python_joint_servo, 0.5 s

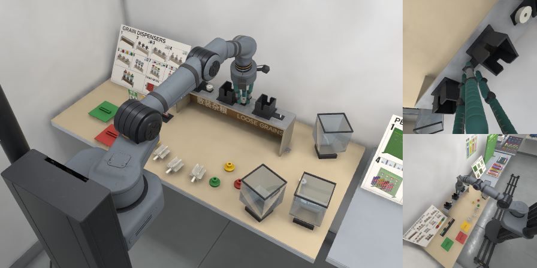R joints -14 21 75 36 -13 66 160, 796 -18 186, 24 4 -97, 13 99 7, 27. Torso joints 861. Base. Camera -351 -510 1164, 62 38 -69, 52 -86 -1
arm.servo_j([-0.243, 0.373, 1.303, 0.622, -0.230, 1.151, 2.794])
arm.gripper.move(0.027)
torso.move(0.861)
base.move(0.000, 0.000, 0.000)

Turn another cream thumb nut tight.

arm.servo_j([-0.241, 0.372, 1.303, 0.622, -0.230, 1.153, 2.794])
arm.gripper.move(0.034)
